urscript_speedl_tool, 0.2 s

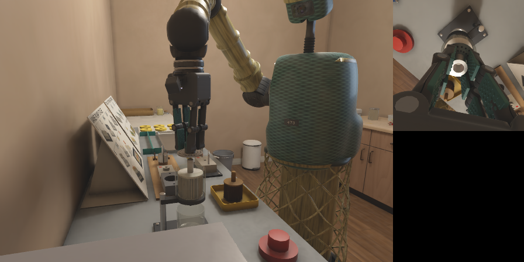R -15 136 537, 1 100 0, -76 0 65, 20. Base. Camera 365, 0 21 98, 100 0 0

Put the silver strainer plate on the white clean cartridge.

speedl(in_tool([-0.003, 0.004, 0.022, 0.00, 0.00, 0.00]), a=5)
rq_move(255)
set_base([0.000, 0.000, 0.00])
